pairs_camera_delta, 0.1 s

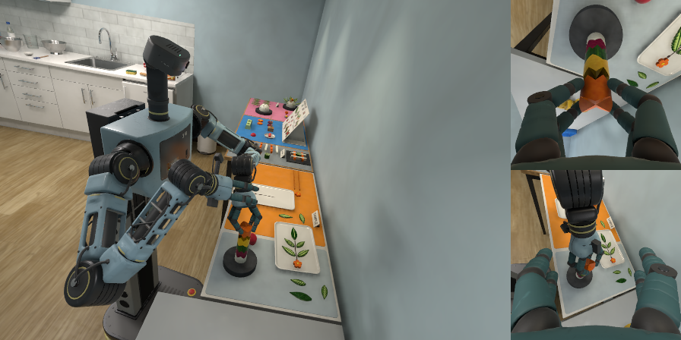R -63 71 790, 41 25 88, 90 2 -43, 112, tips 19 -66 131, 19 66 131, -19 66 131, -19 -66 131. L -35 204 920, 4 99 12, 91 -8 40, 29, tips 19 22 131, 19 -23 131, -19 -23 130, -19 22 131. Base. Camera 827, 15 -85 -51

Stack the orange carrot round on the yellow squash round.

R: rotation rx=-0.1 ry=+0.0 rz=+0.0 | L: position x=-2 y=+12 z=+7 rotation rx=+0.0 ry=-0.1 rz=-0.5 grip=-15 thumb thumb_x=+0 thumb_y=-4 thumb_z=-1 index index_x=+0 index_y=+6 index_z=-1 middle middle_x=+0 middle_y=+6 middle_z=-1 ring ring_x=+0 ring_y=-7 ring_z=-2 | base forward=+0 left=+0 turn_left=+0.0
